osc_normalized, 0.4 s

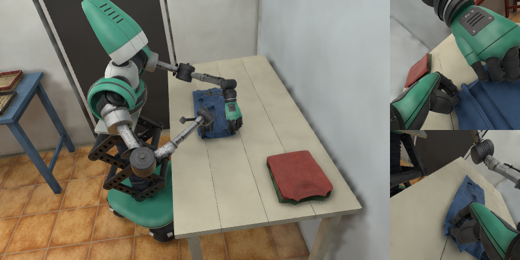R 420 -109 829, -1 3 -100, -14 99 3, 0, tips 16 43 122, 20 58 126, 3 57 126, -12 50 122, -28 52 109. L 554 -89 827, -1 -2 -100, -15 99 -2, 0, tips 16 -46 121, 21 -58 126, 3 -54 124, -12 -51 122, -28 -53 109. Base. Camera 530 -1162 1751, -11 76 -65, 99 5 -11

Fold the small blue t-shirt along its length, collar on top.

[-0.002, 0.039, 0.149, -0.014, 0.003, 0.001, 1.00, 0.001, 0.008, -0.002, 0.000, 0.000, 0.000, 0.000, 0.000, 0.000, 0.000, 0.000, 0.000, -0.001, -0.008, 0.000, -0.006, 0.036, 0.150, 0.014, -0.003, -0.001, 1.00, 0.000, 0.000, 0.000, 0.000, 0.000, 0.000, 0.000, 0.000, 0.000, 0.000, 0.000, 0.000, 0.000, 0.000, 0.000, 0.000, 0.000, 0.000]
